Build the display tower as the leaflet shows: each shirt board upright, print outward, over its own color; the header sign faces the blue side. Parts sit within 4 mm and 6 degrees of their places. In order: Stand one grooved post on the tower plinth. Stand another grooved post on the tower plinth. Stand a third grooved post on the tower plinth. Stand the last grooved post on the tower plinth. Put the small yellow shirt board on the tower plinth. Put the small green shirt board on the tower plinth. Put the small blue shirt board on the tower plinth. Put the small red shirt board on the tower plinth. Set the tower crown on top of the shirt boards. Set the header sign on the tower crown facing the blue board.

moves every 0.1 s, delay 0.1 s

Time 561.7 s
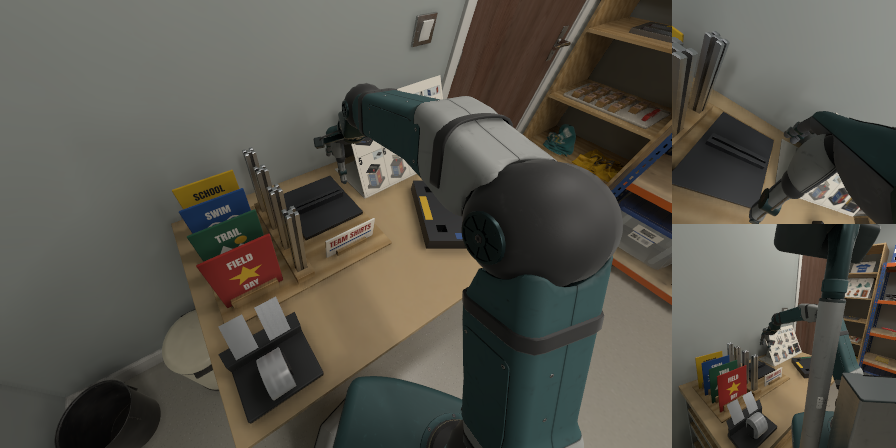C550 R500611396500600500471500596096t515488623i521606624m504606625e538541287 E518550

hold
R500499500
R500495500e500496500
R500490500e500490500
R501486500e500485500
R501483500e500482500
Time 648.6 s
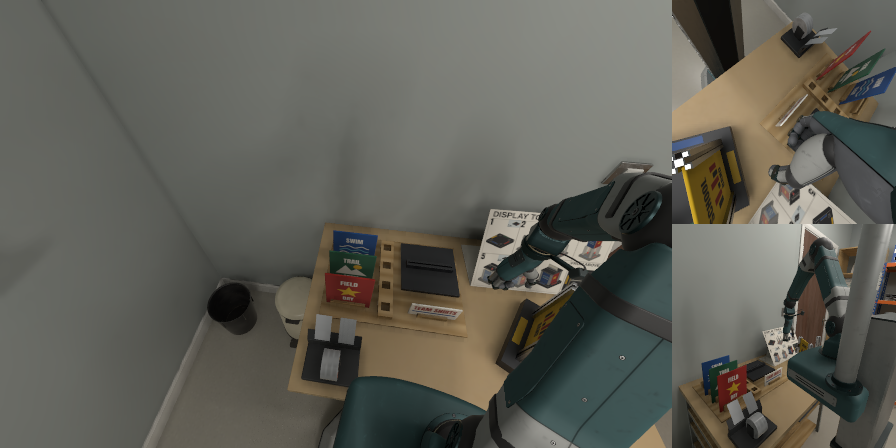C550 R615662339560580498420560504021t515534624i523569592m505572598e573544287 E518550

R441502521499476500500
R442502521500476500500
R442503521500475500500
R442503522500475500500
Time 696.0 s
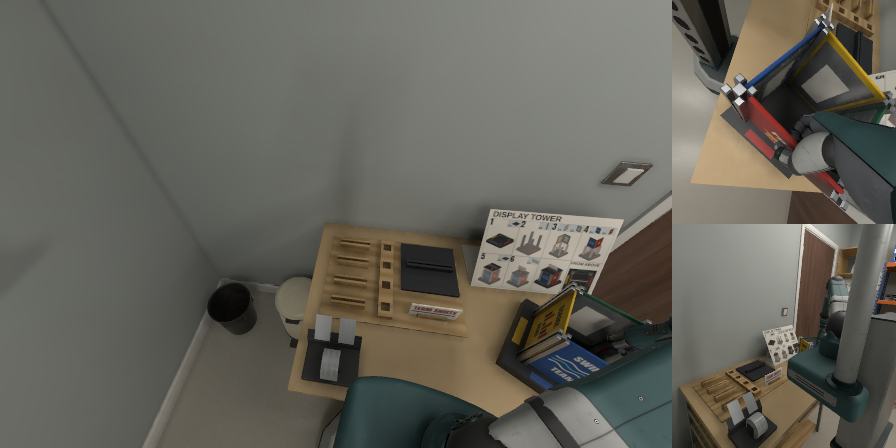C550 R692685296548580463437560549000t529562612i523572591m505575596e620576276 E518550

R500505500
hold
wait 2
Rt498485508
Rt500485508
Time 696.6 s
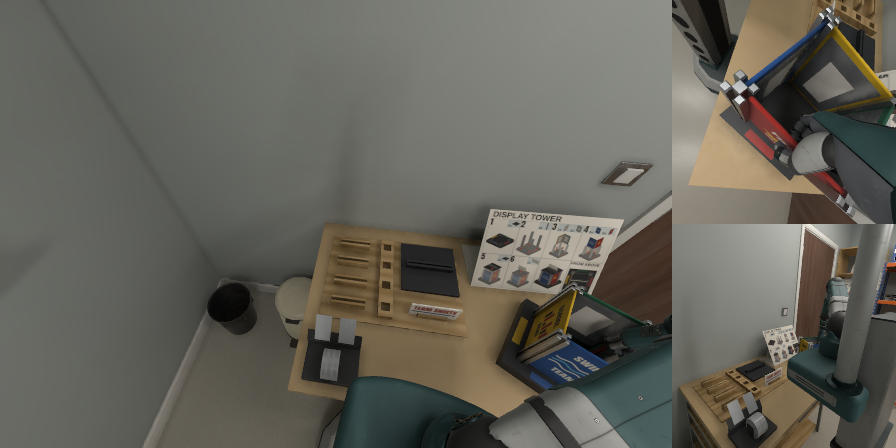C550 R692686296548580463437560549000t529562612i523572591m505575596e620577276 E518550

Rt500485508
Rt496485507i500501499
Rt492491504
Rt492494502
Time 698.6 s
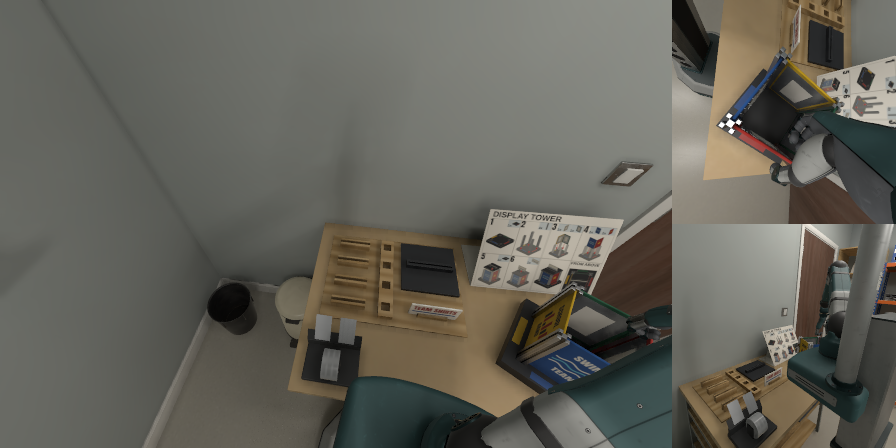C550 R685659299545577456460562568021t516537623i523572590m505574597e605556273 E518550

R474489511512530490500
R473490511514530491500
R473490511515529492500t501500500
R473490510517528493500t501501500
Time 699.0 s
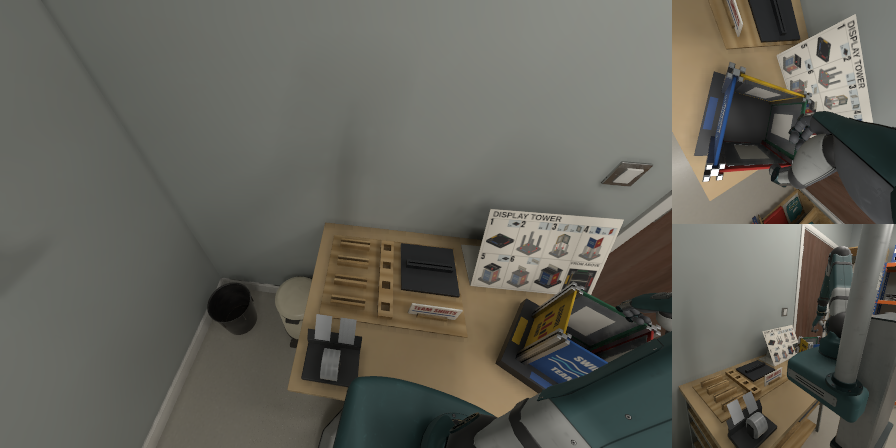C550 R673655303536581453503549587022t516535623i523572590m505574597e593546270 E518550

R473490510518528494500t501502500
R473490510520527495500
R473490510521526496500
R473490510523526497500
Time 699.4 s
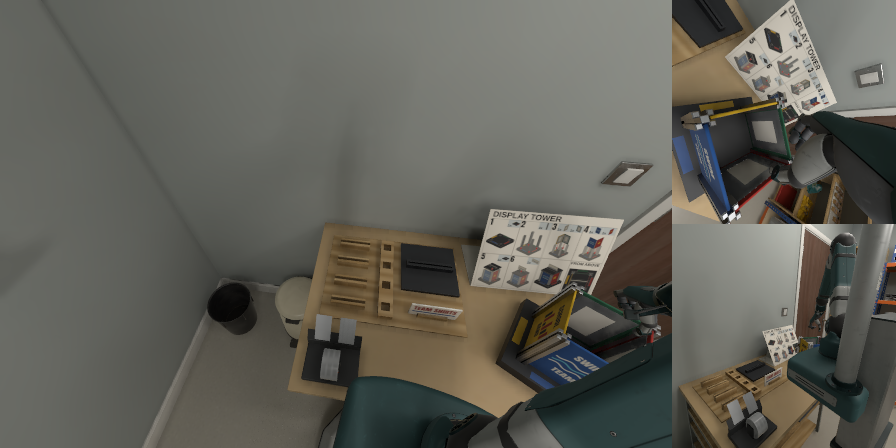C550 R662651307526590466542521588021t517537623i523572590m505574597e581539265 E518550

R473490509524524498500
R473490508525523498500
R473491507525521499500
R477493506523518500500
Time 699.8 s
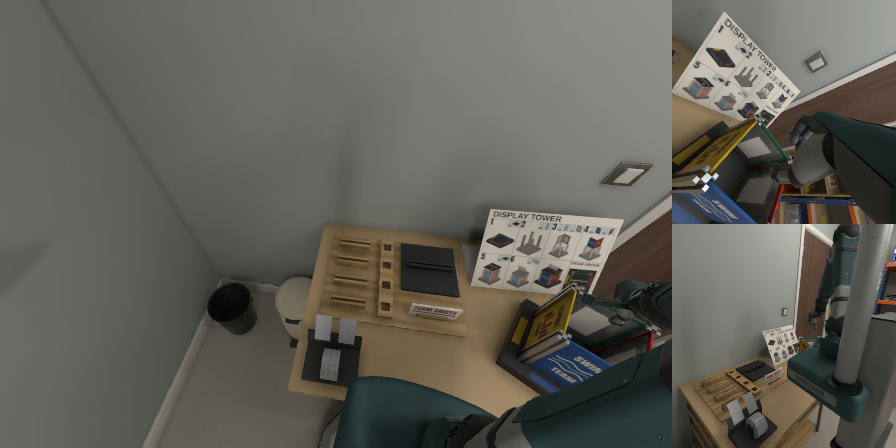C550 R651647311522597492569491571021t517537623i523572590m505574597e570534260 E518550

R481494505519514501500t499498500
R487496504514510501500t499497500
R492497503509506501500t500498500
R496499502504503501500t501500500
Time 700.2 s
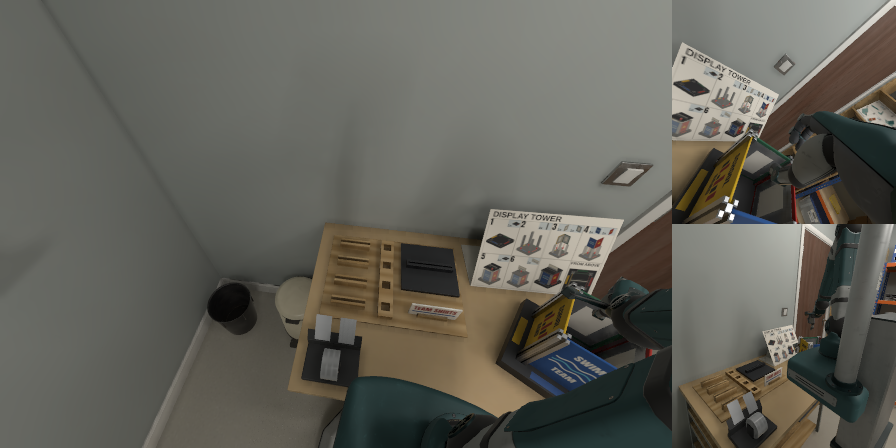C550 R645645313521597510580477556023t516535623i523572590m505574597e565533258 E518550

R498500501t501502500
R499500500500500500500
R500500500
B500500501
B500500506
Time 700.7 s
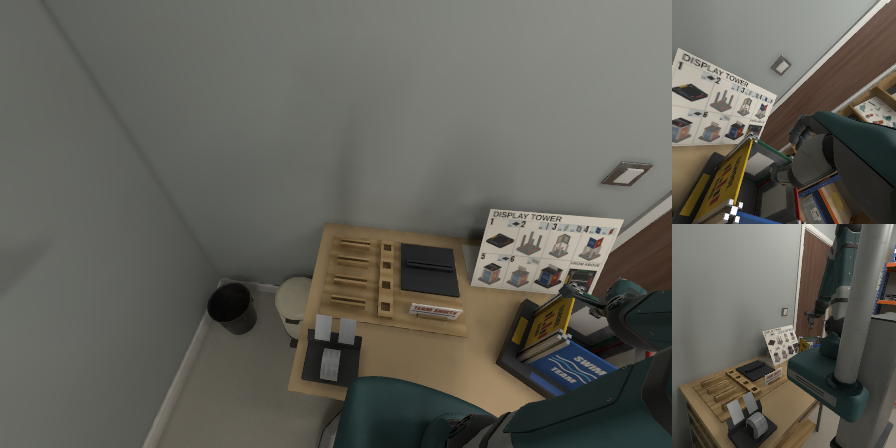C550 R644645313520597511580477555021t517537623i523572590m505574597e565533258 E518550

B499500516
B499500529
B498500541
R499500501t499498500 B498500551
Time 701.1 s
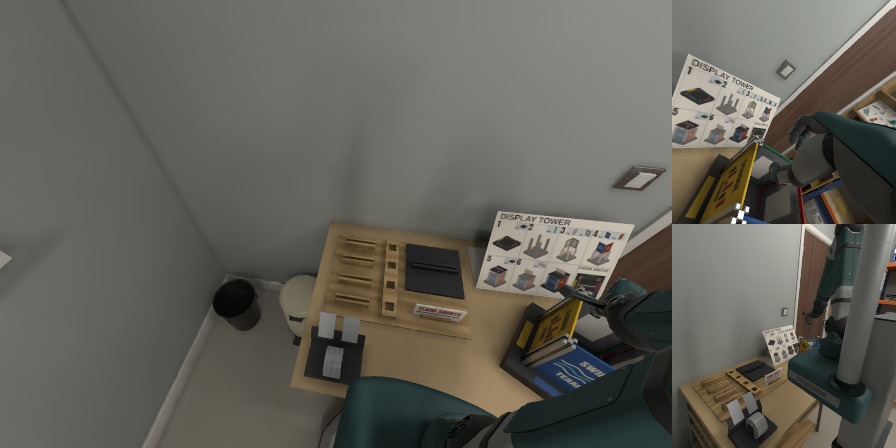C549 R644645314520597511580477555021t517537623i523572590m505574597e564533258 E518550

B497500559
B497500567
Rt501500500 B497500573
Rt501501500 B497500577
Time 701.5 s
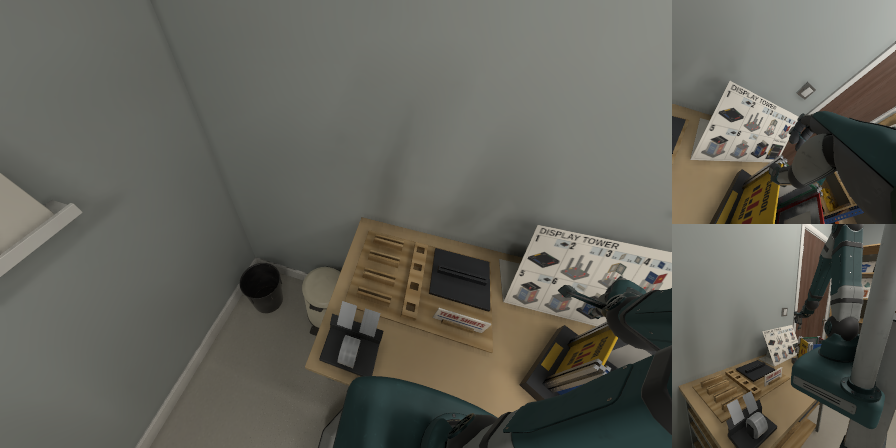C550 R644645314520597511580477555023t516535623i523572590m505574597e564533258 E518550

Rt500502500 B497500580
B496500581
B496500579
B496500576
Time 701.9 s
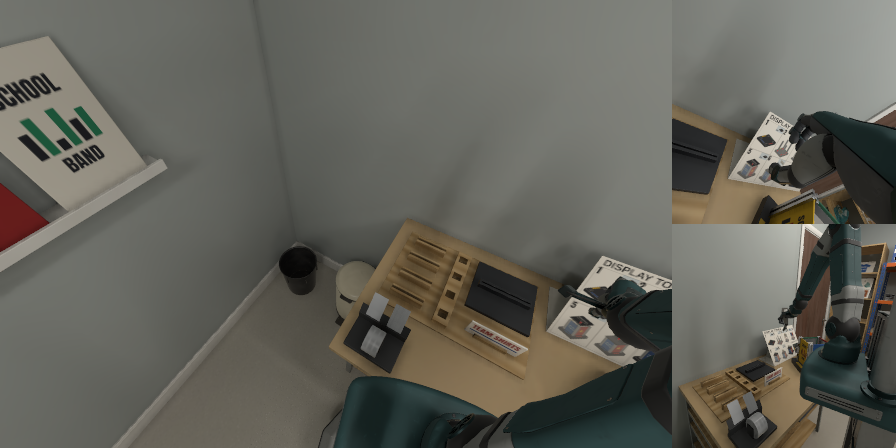C550 R644645314520597511580477555021t516537623i523572590m505574597e564533258 E518550

B497500571
R500500501 B497500565
B498500557
B498500548
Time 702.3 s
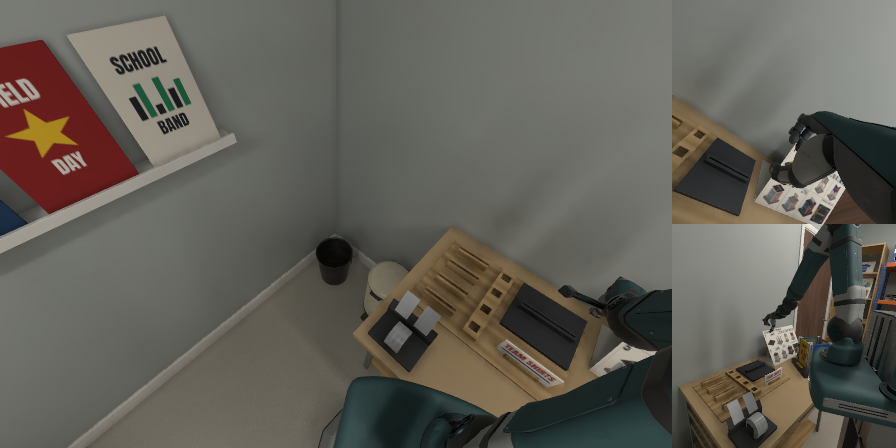C550 R644645314520597511580477555021t516537623i523572590m505574597e564533258 E518550

R500500500 B498500536
Rt499498500 B499500525
Rt500498500 B500500513
R501500500 B495500504
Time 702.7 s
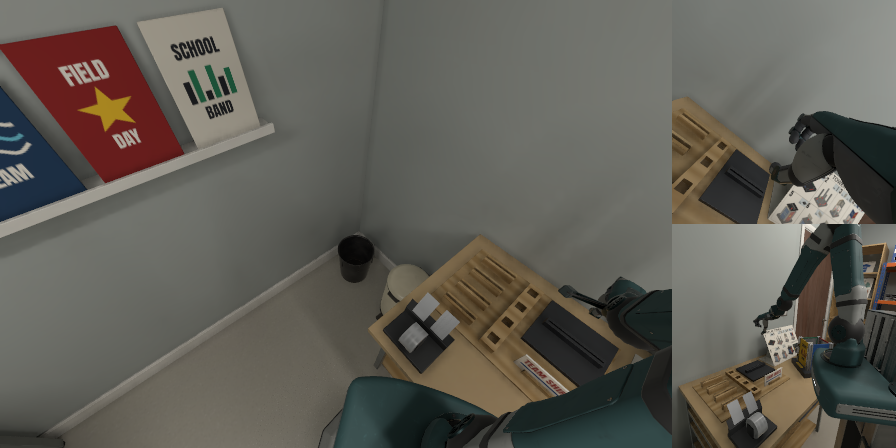C549 R644645314520597511580477555021t516536623i523572590m505574597e565533258 E518550

Rt501500500 B482500499
Rt501501500 B466500499
B454500500
Rt500502500 B449500501
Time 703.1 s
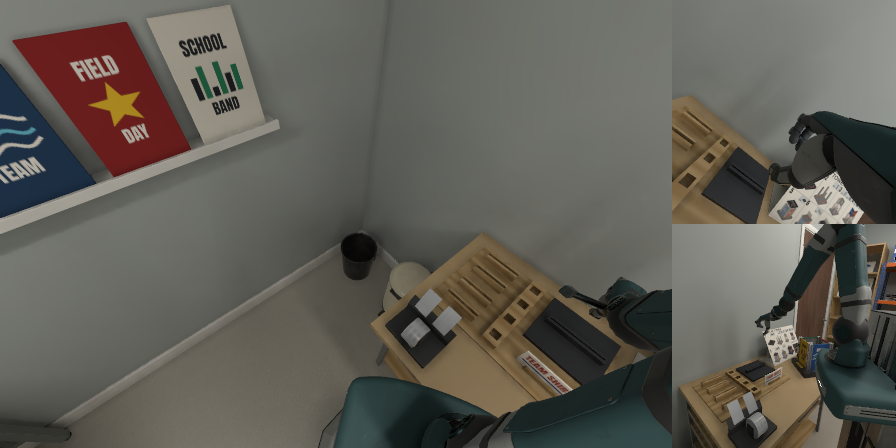C550 R644645313520597511580477555022t517536623i523572590m505574597e564533255 E518550

B451500501
B460500501
B474500500
hold
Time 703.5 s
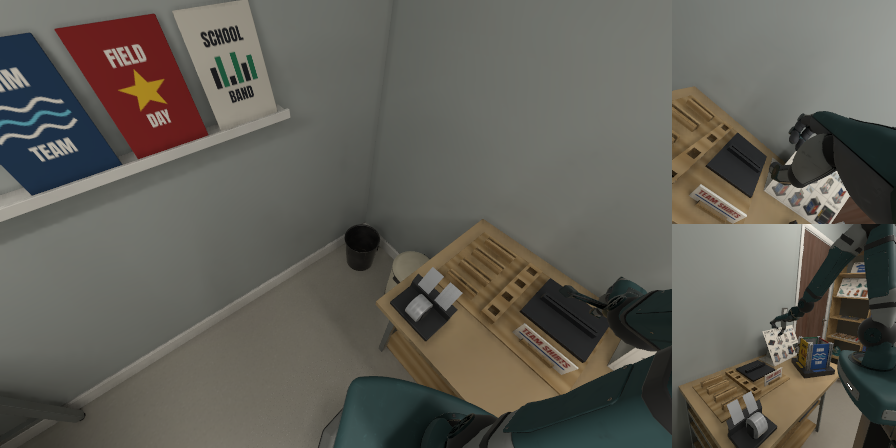C549 R644644314520597511580477555020t517537623i523572590m505574597e565533258 E518550

hold
hold
Rt500499500
Rt499497500
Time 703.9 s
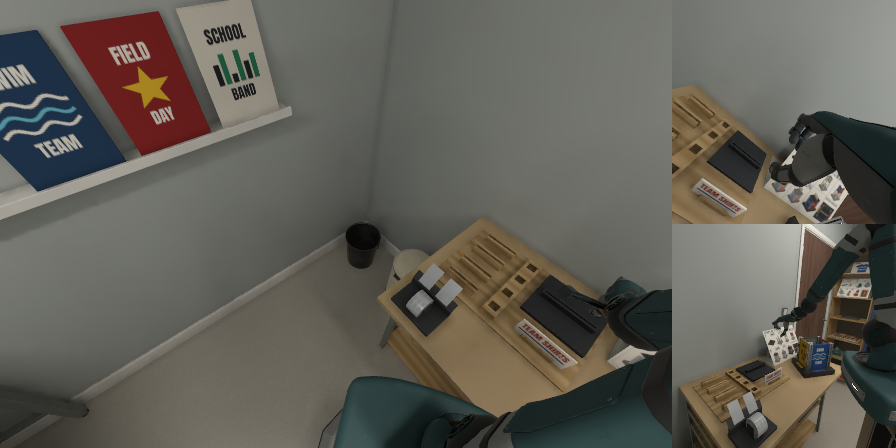C550 R644645313520597511580477555020t517537623i523572590m505574597e564533257 E518550

hold
Rt500498500
Rt501501500
hold
